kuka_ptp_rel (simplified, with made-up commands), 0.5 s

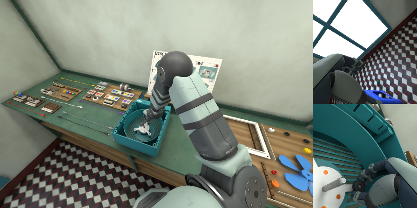R joints 129 1 -1 115 1 23 2, 517 -212 61, 0 0 -100, 100 -5 0, 19, tips 12 23 104, 20 55 106, 5 55 105, -8 35 51. L joints 153 33 -103 127 -58 8 -34, 141 589 169, 0 0 -100, -63 -78 0, 81, tips 13 10 103, 18 -89 104, 3 -89 105, -11 -90 102. Torso joints 719. Base. Head -31 46. Camera 122 -40 654, 60 -36 -72, -52 -86 0

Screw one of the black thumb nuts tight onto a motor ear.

R: PTP_REL {A1 -5.37, A2 -10.78, A3 12.25, A4 -12.98, A5 35.41, A6 -29.80, A7 57.38}
R: GRIP(4.4)
L: PTP_REL {A1 -0.08, A2 -0.17, A3 0.08, A4 0.18, A5 0.04, A6 0.06, A7 0.00}
